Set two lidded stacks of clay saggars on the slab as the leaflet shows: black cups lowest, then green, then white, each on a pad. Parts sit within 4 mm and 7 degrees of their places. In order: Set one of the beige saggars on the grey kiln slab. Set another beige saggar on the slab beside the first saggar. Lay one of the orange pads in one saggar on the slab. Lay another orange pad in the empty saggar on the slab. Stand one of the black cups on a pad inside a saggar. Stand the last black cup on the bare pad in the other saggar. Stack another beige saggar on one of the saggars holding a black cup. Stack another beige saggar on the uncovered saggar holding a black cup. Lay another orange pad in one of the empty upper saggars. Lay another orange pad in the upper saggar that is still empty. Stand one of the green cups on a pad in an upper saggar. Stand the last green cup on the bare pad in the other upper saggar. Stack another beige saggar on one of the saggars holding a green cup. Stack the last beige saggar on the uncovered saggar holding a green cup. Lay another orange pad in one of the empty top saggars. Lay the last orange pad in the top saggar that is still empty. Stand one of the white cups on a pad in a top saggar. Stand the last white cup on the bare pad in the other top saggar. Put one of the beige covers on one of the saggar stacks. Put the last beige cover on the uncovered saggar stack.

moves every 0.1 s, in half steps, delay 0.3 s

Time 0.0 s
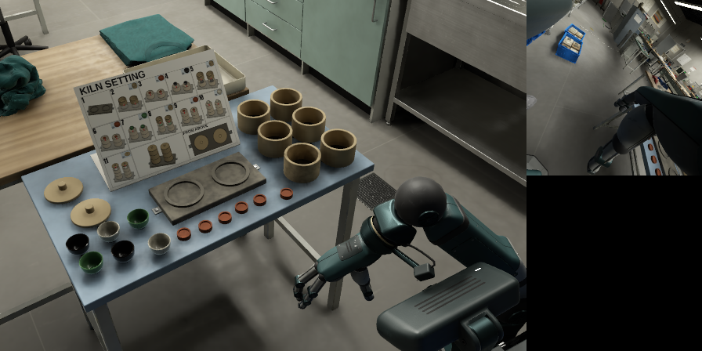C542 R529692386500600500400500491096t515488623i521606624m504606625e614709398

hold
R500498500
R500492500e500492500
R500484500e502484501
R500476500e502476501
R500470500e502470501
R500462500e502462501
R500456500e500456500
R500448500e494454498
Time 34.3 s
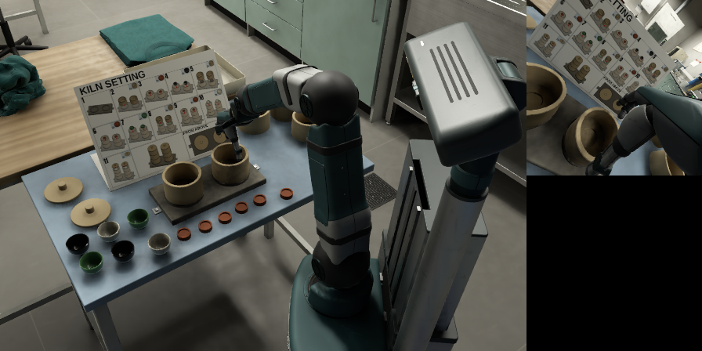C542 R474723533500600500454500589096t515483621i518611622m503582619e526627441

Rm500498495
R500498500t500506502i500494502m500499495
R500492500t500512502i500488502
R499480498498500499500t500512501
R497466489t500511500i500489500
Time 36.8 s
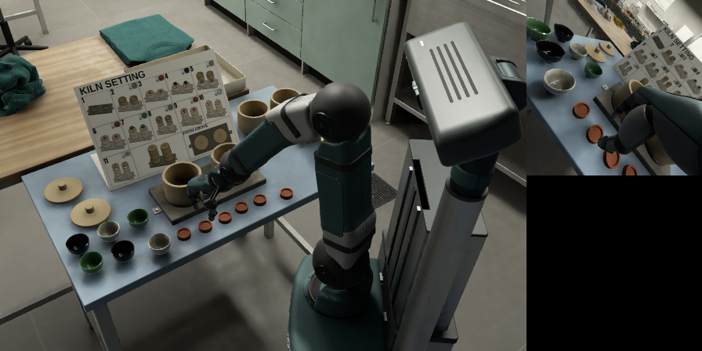C542 R460740486500600500426500568026t515519624i515576625m506544574e529624428

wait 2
R500508500
R501518498
R502534499
R502542499
R501540498
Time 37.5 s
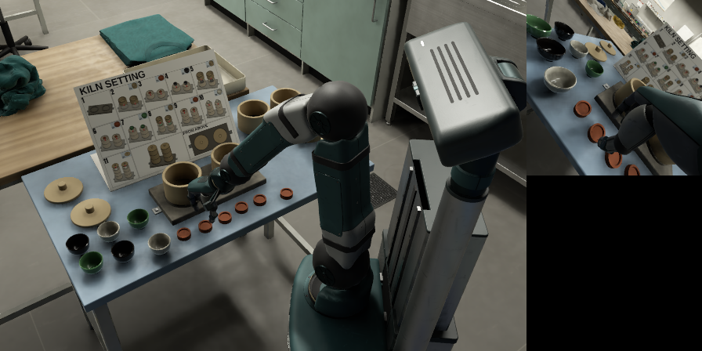C542 R460742486500600500426500568026t515518624i515576625m506544574e528624429

R501532498
R500522500
R500514500
R500506500
hold
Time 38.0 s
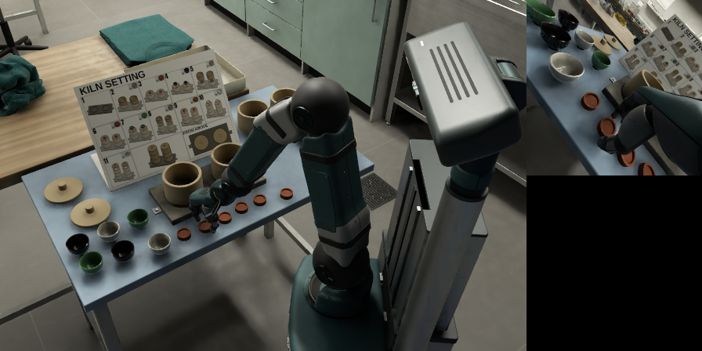C542 R460751485500600499426500568026t515518624i515576625m506544574e521626434

hold
R500500500
R500496500t500506500i500495501
R500494500t500512500i500489500
R500494500t500512500i500488500
R500496500t500502499i500497499
Rt500504498i501494498m500500498
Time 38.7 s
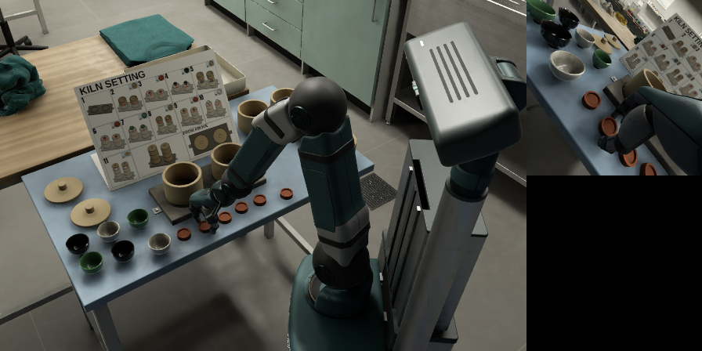C542 R460752485500600499426501568026t515519624i515575625m506544574e521626435

Rt501505498m500500497
Rt501508499i501493499
Rm500500497
Rm500500497
Rm500500497
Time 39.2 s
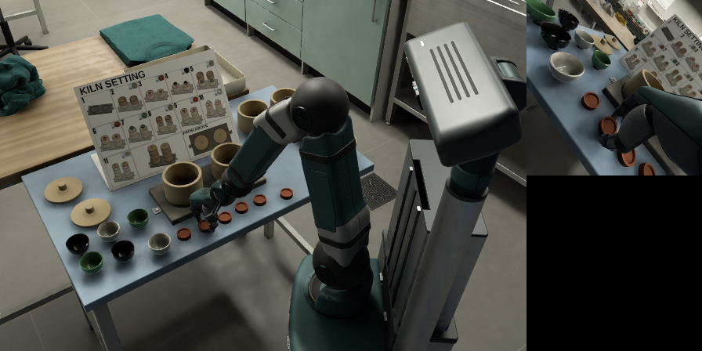C542 R460751485500600500426500568018t515523624i515569625m506544573e521626435

R500498500
R500494500m500500497
R500486500
R500476500
R500458500m500501498
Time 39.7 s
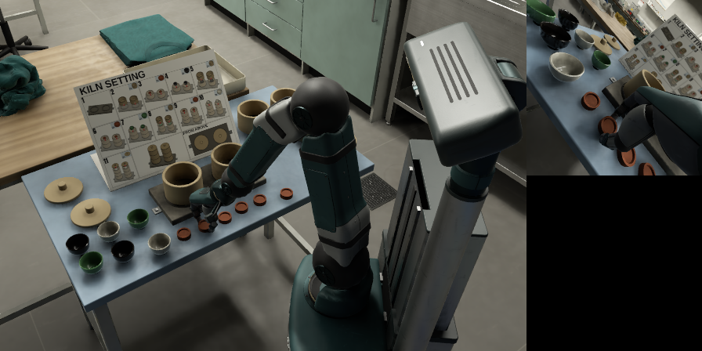C542 R460751485500600500426500568018t515524625i515570626m506544568e521626435

R499440502
R495418511
R486408523500502500500
R474414545500504500500
R462426565500506500500
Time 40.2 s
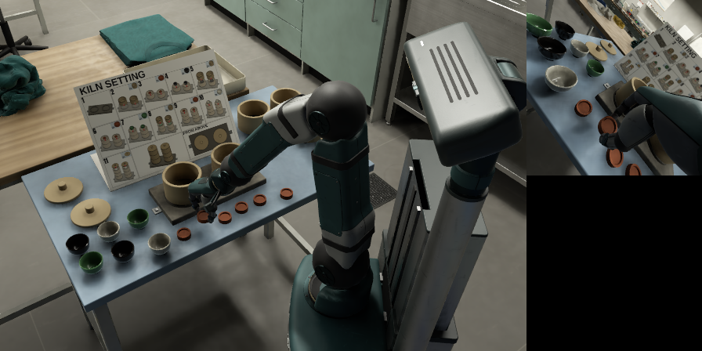C542 R460740485500600500426500568018t515524625i515570626m506545565e528624429

R455440575500506500500
R455448575
R461460568500504500500
R468474560500504500500
R473500549
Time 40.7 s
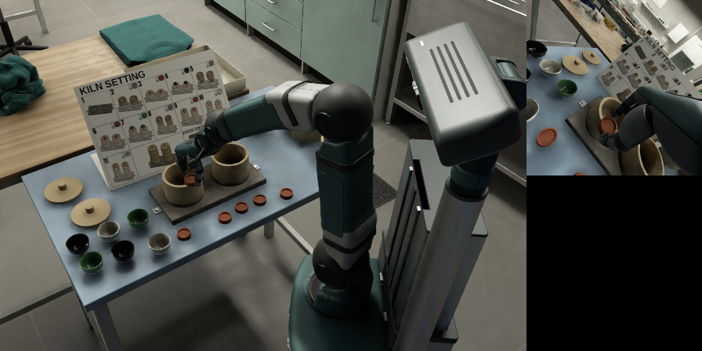C542 R452722498500600500429500570018t515524625i515570626m506545565e530624427

R480522538502502501500
R488534522
R496536509
R499530502
R499520502
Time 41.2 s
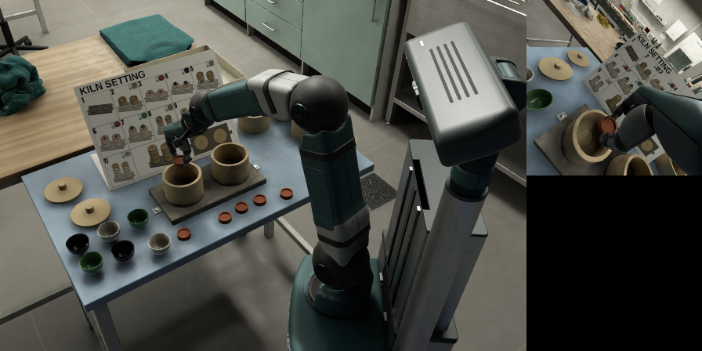C542 R444719513501600500431501572018t515524625i515570626m506545565e521626437

R500510500
hold
hold
hold
hold
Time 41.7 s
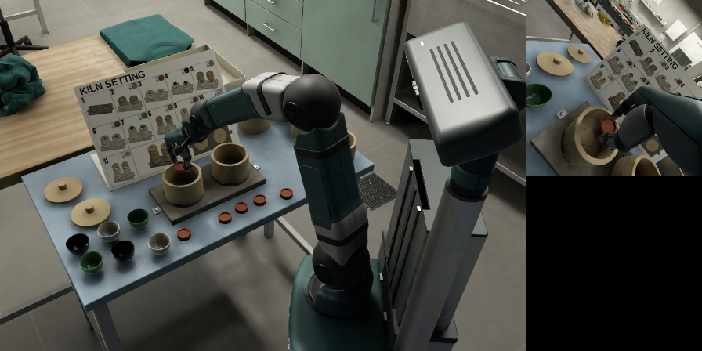C542 R443725513500600500431500572018t515524625i515570626m506545565e519628440

R501506498
R501518496
R501534496
R501548498
R500550500
R500546500
R500538500
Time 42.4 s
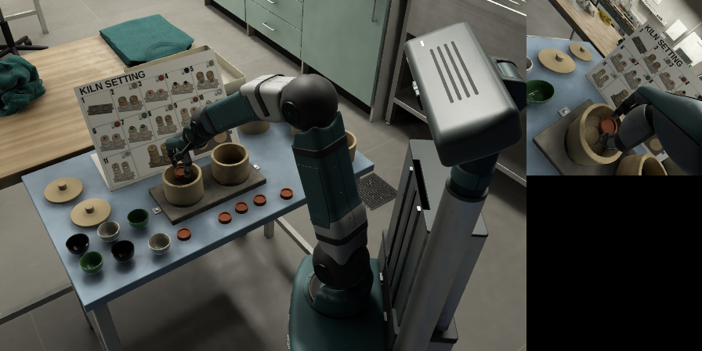C542 R444730513500600500431500572018t515524625i515570626m506545565e518628441

R500530500
R500520500
R500514500t500505499i501495499
R500508500t500502500i500498500
R500506500t500499500i500501500
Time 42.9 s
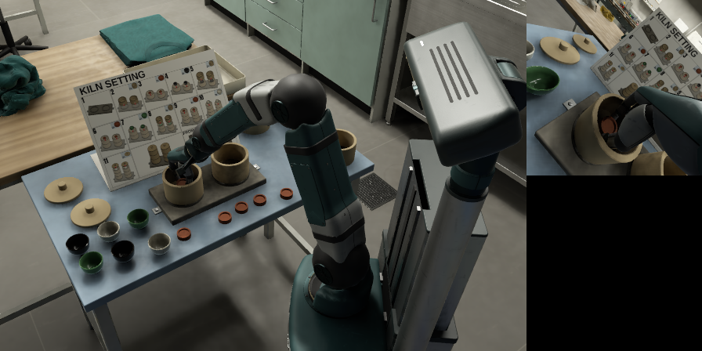C542 R443740513500600500431500572018t515524625i515570626m506545565e513630445

Rt500498500i500502500
hold
hold
hold
hold
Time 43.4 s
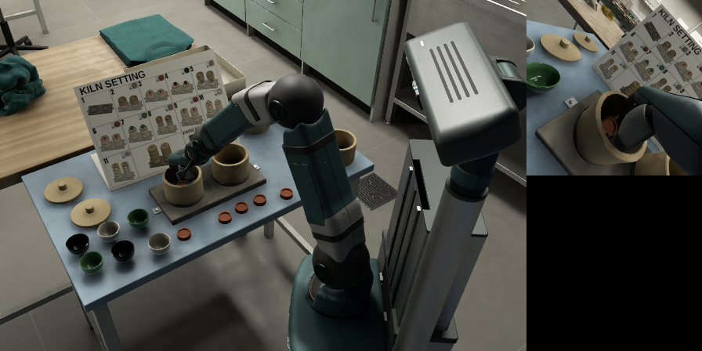C542 R443742513500600500431500572020t515523625i515571626m506545565e512631446

Rt500498500
hold
R500498500
R500494500t500497500i500502500
R500488500
R500484500
R500480500
R500476500
R500460500t500501500i500499500m500500502
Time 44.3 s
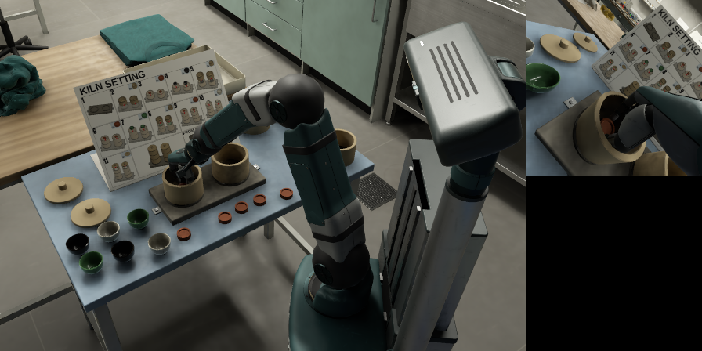C542 R444741513500600500431500572021t515522624i515571626m506545565e513631446

R500440500t500497500i500503500m500499505
R505428497m500500506
R513428497500502500500m500500506
R531444494500504500500m500500505
R549464488500506500500
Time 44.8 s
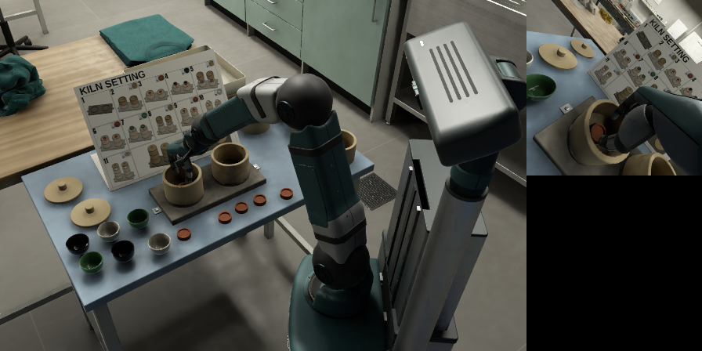C542 R443733513500600500431500572023t515521624i515573626m506545566e516629442

R571492482500510500500
R589514478500512500500
R599526477498514499500
R602530475498516499500
R597536478500516500500
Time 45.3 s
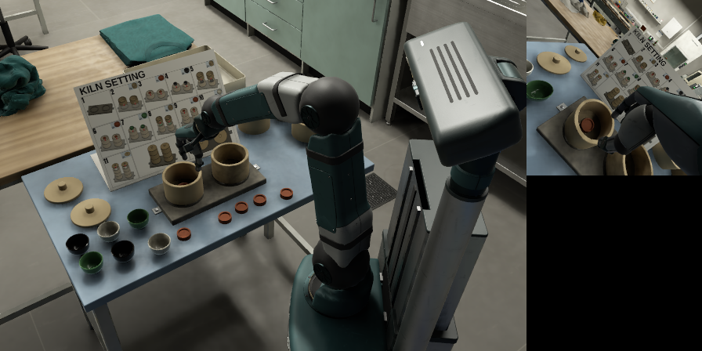C542 R451719511500600500433499575027t515518624i515576626m506544574e526625432

R588542482501516498500
R565548488499512498500
R543554493499508498500
R523552498
R513544499500502500500
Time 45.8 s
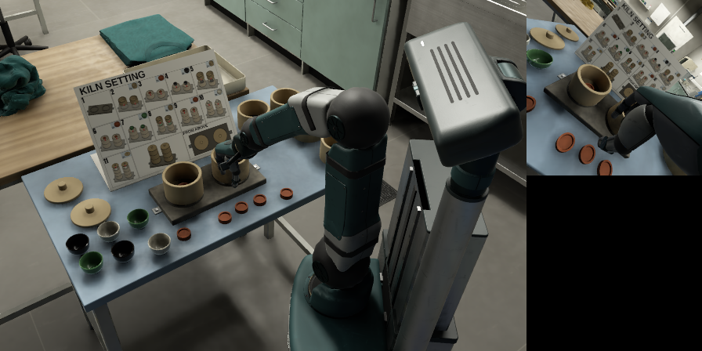C542 R475727504499600501444499583027t515518624i515576626m506544574e536623422

R506530502
R502518501
hold
R500502500
hold
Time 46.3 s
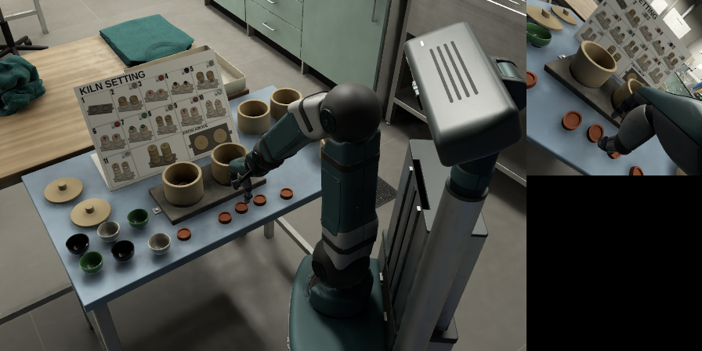C542 R483740502500600500449500586027t515518624i515576626m506544574e533624427

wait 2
R500506500
R500514500
R500526500
R500534500
R501536498
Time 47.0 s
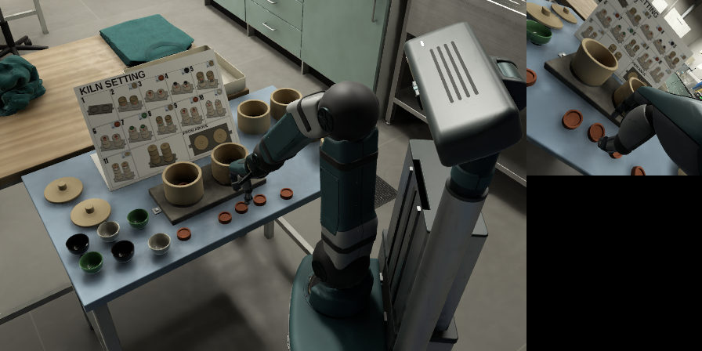C542 R483741502500600500449500586027t515518624i515576626m506544574e532624428

R501530498
R500520500
R499514502t500507500i500493500
Rt500513500i500487500
R500504500i500487500
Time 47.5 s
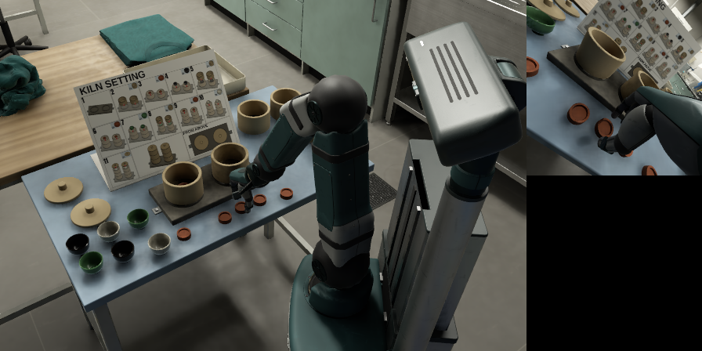C542 R483749502500600500449500586027t515518624i515576626m506544574e528625435

Rt500503499i500497499
Rt501506498i501494498m500500497
hold
Rt501509498i501491498m500500497
Rm500500497
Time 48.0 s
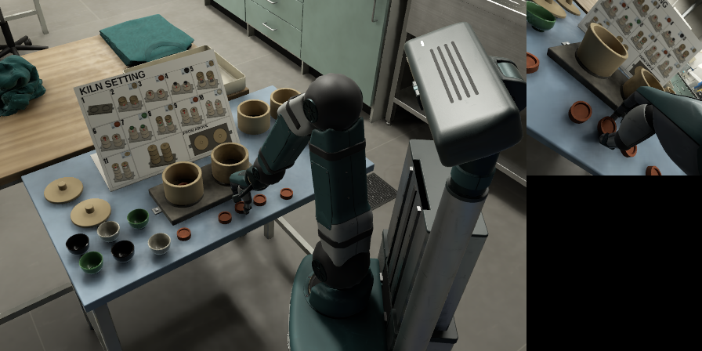C542 R483751502500600500449500586018t515524625i514570627m506544574e527625437

hold
Rm500500497
R500498500
R500494500m500500497
R500486500
R500476500
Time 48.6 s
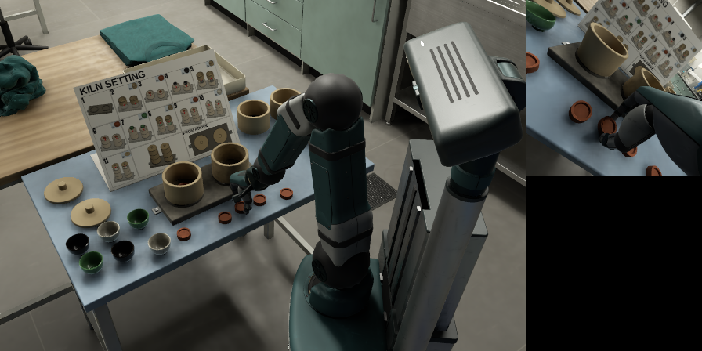C542 R483751502500600500449500586017t515524624i515569625m507544569e527625437

R502458501m500501498
R501438502
R497418512500500500500
R493408527500502500500
R486414552500504500500
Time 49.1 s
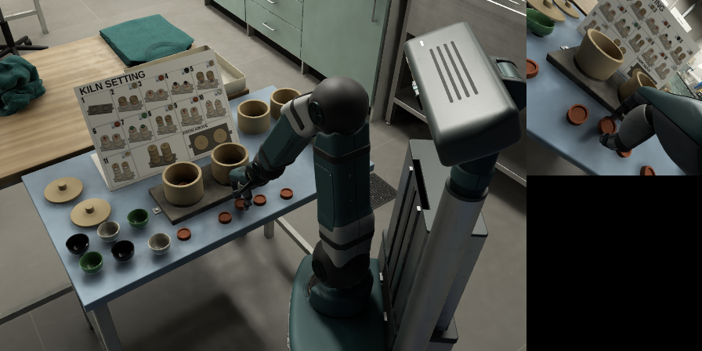C542 R483746502500600500449500586017t515524624i515569625m507544566e530624432

R481426573500506500500
R476440585
R478450585500504500500
R480462577500504500500
R482474568500504500500
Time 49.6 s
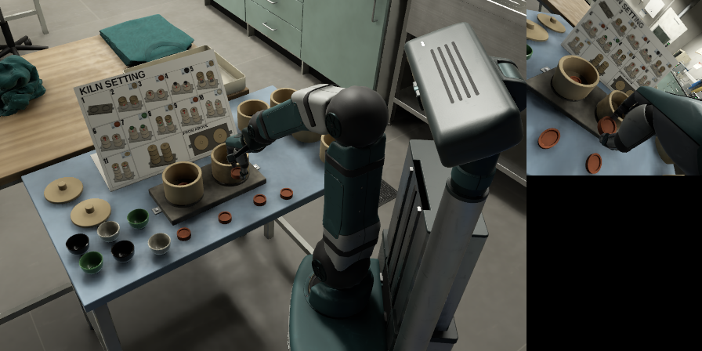C542 R481726510500600500451500587018t515524624i515569625m507545564e534623425

R488498555
R491520541502502501500
R493534525
R497538512
R499530502
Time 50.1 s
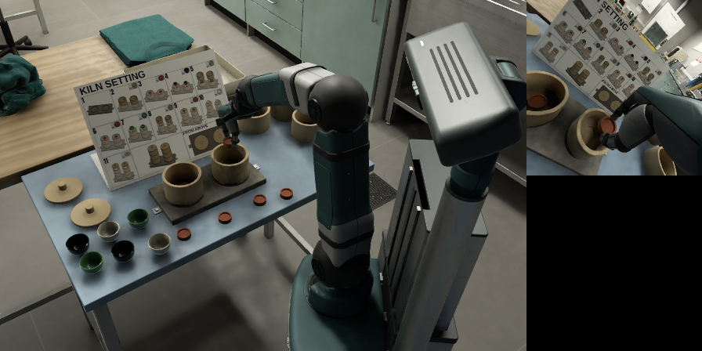C542 R476717531501600499454501589018t515524624i515569625m507545564e529625436

R500520500
hold
hold
Rt499508499
hold
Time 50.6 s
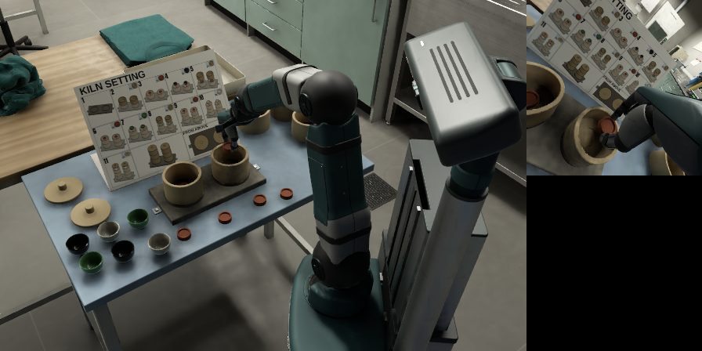C542 R475724534500600500454500589018t515524624i515569625m507545564e526627442

hold
R501508498
R501518496
R501534498
R501548498
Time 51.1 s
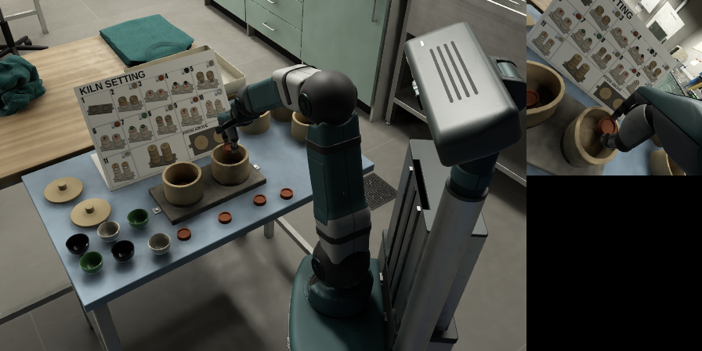C542 R475725534500600500454500589018t514524625i515569625m507545564e526627442

R500552500
R500546500
R500538500t502508498
R500530500
R500522500
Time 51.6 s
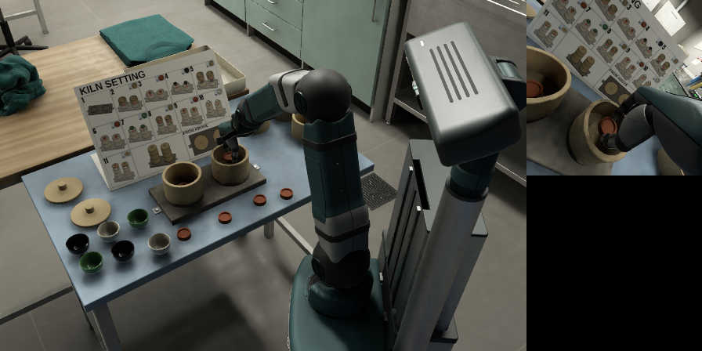C542 R475734534500600500454500589018t513524625i515569625m507545564e523629447

R500514500t501506499i501493499
R500508500t500502500i501498500
R501506498t499499500i500501500
Rt500498500i500502500
Rt500498500
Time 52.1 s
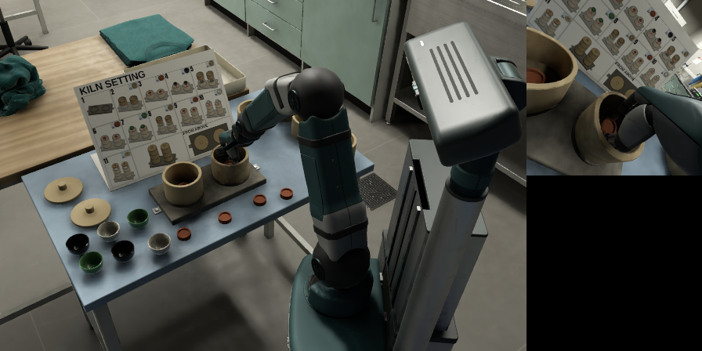C542 R475741534500600500454500589018t515524624i515570626m507545564e521630451

R500500500
hold
hold
Rt500498500
hold
